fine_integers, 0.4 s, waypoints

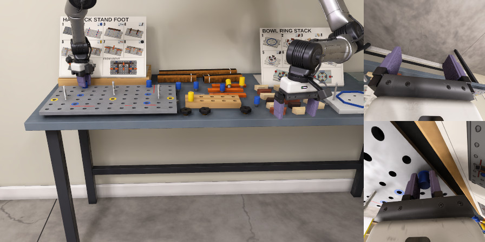R -300 -603 56, 0 0 -100, -78 63 0, 24. L 446 49 179, 0 0 -100, 0 -100 0, 94. Base. Camera 1278 -462 593, -88 18 -44, 20 98 0
-30007,-60312,5597,-13485,28360,16,2414,44595,4940,17947,31416,2,-2,9400,0,0,0

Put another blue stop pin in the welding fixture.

-30008,-60312,5498,-13487,28352,15,3715,44593,4953,17955,31417,3,-3,9400,9,9,-2
